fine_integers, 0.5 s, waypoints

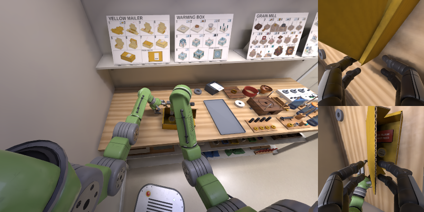R 570 -4 229, 52 5 -85, -85 -9 -52, 31, tips 19 -23 146, 18 24 146, -18 24 146, -18 -23 146. L 690 91 48, 28 -46 -85, -52 67 -53, 50, tips 18 33 147, 18 -33 146, -18 -33 147, -18 33 147. Base. Head 10 48. Camera 112 14 740, 66 12 -75, 18 -98 0
56962,-448,22945,-19971,17999,-5130,3110,1861,-2329,14632,1842,2381,14641,-1842,2372,14647,-1842,-2326,14641,68973,9110,4804,-9236,27552,-8182,4954,1810,3296,14693,1842,-3257,14648,-1842,-3276,14665,-1842,3293,14658,0,0,0,1762,8386

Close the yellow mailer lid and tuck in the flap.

56951,-438,22956,-19980,17987,-5123,2168,1861,-1929,14632,1842,1881,14641,-1842,1872,14647,-1842,-1826,14641,68948,9142,4816,-9236,27554,-8180,4931,1809,3299,14691,1842,-3291,14674,-1842,-3277,14660,-1842,3331,14677,3,1,2,1769,8385
